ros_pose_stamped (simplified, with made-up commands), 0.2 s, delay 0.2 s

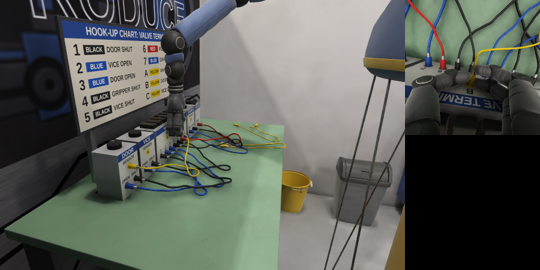R 741 -391 940, -2 0 -100, 20 98 0, 6, tips 0 -15 158, 15 13 159, -15 13 160. Base. Camera 673 596 1287, -3 -94 -33, -100 3 0
pose: {position: {x: 0.7413, y: -0.3906, z: 0.9404}, orientation: {x: -0.102, y: -0.995, z: 0.000, w: 0.010}}
gripper: {position: 0.0058}
thumb: {thumb_x: 0.0000, thumb_y: -0.0153, thumb_z: 0.1578}
index: {index_x: 0.0152, index_y: 0.0131, index_z: 0.1585}
middle: {middle_x: -0.0152, middle_y: 0.0130, middle_z: 0.1596}
base: {forward: 0.0000, left: 0.0000, turn_left: 0.000}

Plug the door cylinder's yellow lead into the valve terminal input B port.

pose: {position: {x: 0.7441, y: -0.3907, z: 0.9408}, orientation: {x: -0.101, y: -0.995, z: -0.001, w: 0.011}}
gripper: {position: 0.0343}
thumb: {thumb_x: 0.0000, thumb_y: -0.0295, thumb_z: 0.1589}
index: {index_x: 0.0152, index_y: 0.0248, index_z: 0.1604}
middle: {middle_x: -0.0152, middle_y: 0.0294, middle_z: 0.1604}
base: {forward: -0.0001, left: 0.0000, turn_left: 0.000}
